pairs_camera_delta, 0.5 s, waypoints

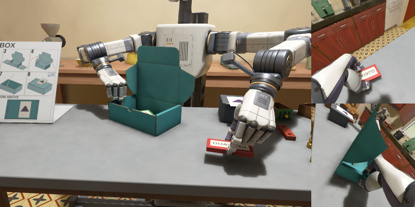R -132 4 773, 7 97 23, 69 12 -71, 0, tips 16 35 124, 16 53 126, 7 45 63, -10 43 56, -22 41 51. L 174 95 490, -35 85 39, 28 -30 91, 26, tips 15 -17 124, 14 -73 125, 7 -44 65, -9 -41 57, -21 -40 52. Base. Camera 287, 1 -95 -31

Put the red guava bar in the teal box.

R: position x=-1 y=+5 z=+1 rotation rx=+0.3 ry=+0.0 rz=+0.0 thumb thumb_x=+2 thumb_y=+21 thumb_z=-8 index index_x=+4 index_y=-23 index_z=-10 middle middle_x=+0 middle_y=+0 middle_z=+0 ring ring_x=+0 ring_y=+0 ring_z=+0 little little_x=+0 little_y=+0 little_z=+0 | L: position x=-62 y=-59 z=+52 rotation rx=+3.1 ry=+21.0 rz=+3.8 grip=-15 thumb thumb_x=+1 thumb_y=-15 thumb_z=-3 index index_x=+2 index_y=+16 index_z=-3 middle middle_x=+0 middle_y=+0 middle_z=-2 ring ring_x=-1 ring_y=-2 ring_z=-2 little little_x=+0 little_y=+0 little_z=-1 | base forward=+0 left=+0 turn_left=+0.0
